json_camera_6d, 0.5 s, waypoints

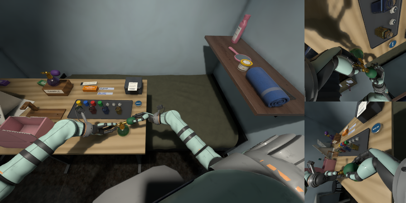R -101 96 642, -92 26 -31, -37 -22 90, 28, tips 14 16 105, 17 57 105, 4 57 105. L -190 122 615, 93 -23 30, 8 -65 -76, 5, tips 12 -29 104, 20 -46 105, 5 -47 105. Base. Head -24 48. Camera 652, 2 -63 -77
{"right": {"position": [-0.101, 0.096, 0.642], "rotation": [-0.166, -0.940, -0.298, -0.367, -0.221, 0.904], "gripper": 0.028, "thumb": [0.014, 0.016, 0.105], "index": [0.017, 0.057, 0.105], "middle": [0.004, 0.057, 0.105]}, "left": {"position": [-0.190, 0.122, 0.615], "rotation": [-0.367, -0.723, 0.585, 0.078, -0.651, -0.755], "gripper": 0.005, "thumb": [0.012, -0.029, 0.104], "index": [0.020, -0.046, 0.105], "middle": [0.005, -0.047, 0.105]}, "base": [0.000, 0.000, 0.000], "head": [-0.421, 0.837]}

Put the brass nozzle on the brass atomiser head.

{"right": {"position": [-0.101, 0.097, 0.641], "rotation": [-0.166, -0.940, -0.297, -0.368, -0.221, 0.903], "gripper": 0.013, "thumb": [0.017, 0.043, 0.096], "index": [0.016, 0.038, 0.098], "middle": [0.004, 0.049, 0.101]}, "left": {"position": [-0.189, 0.122, 0.615], "rotation": [-0.346, -0.883, 0.318, 0.179, -0.395, -0.901], "gripper": 0.000, "thumb": [0.013, -0.041, 0.100], "index": [0.019, -0.041, 0.103], "middle": [0.005, -0.041, 0.103]}, "base": [0.000, 0.000, 0.000], "head": [-0.418, 0.836]}
